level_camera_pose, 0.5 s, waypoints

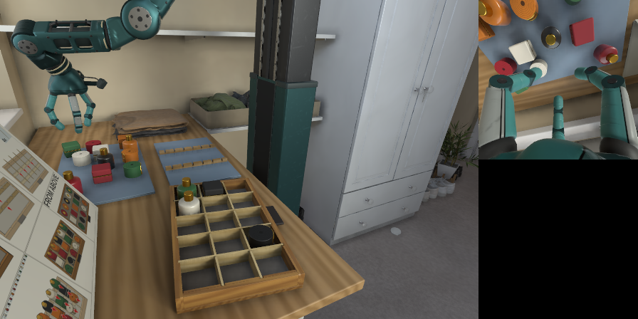R -475 260 777, -1 100 -4, -37 -4 -93, 62, tips 0 -39 152, 34 20 152, -34 20 153. Base. Camera 1179, 1 42 91, 100 -3 0
R381565444499600496463496407062t500500500i500500500m500500500 B500500500

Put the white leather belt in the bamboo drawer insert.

R372557457500600499486499401062
